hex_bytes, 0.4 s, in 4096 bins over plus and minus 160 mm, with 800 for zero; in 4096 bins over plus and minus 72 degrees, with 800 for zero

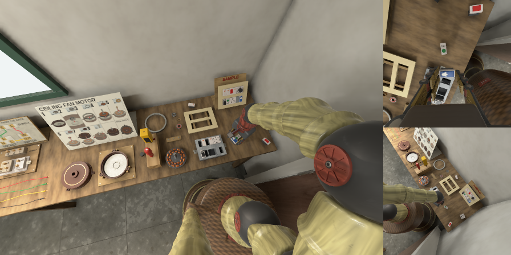R 237 773 292, 0 100 1, 58 1 -82, 44. Camera 912, 0 91 42, 100 0 0

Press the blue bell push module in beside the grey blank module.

52B7D69568057FDA22BD2
